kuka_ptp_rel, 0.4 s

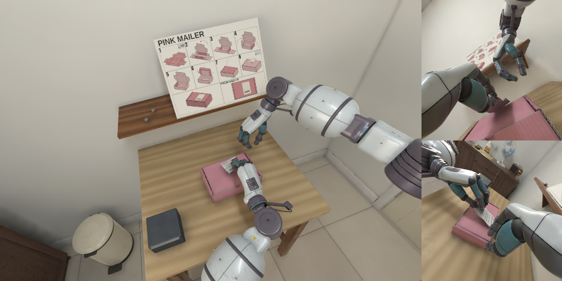R joints 107 29 -69 51 106 -82 -70, 913 -181 931, 0 -2 -100, 1 100 -2, 14, tips 21 41 153, 30 75 154, 6 75 154. L joints 69 18 -63 102 -44 -68 77, 832 -75 910, 83 3 -56, -56 -1 -83, 0, tips 22 -50 152, 30 -66 154, 6 -65 154. Torso joints 410. Base. Camera 410 122 1551, 68 -16 -71, -33 -94 -11

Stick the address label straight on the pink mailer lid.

L: PTP_REL {A1 0.11, A2 0.08, A3 -0.29, A4 0.35, A5 2.46, A6 -0.97, A7 -0.77}
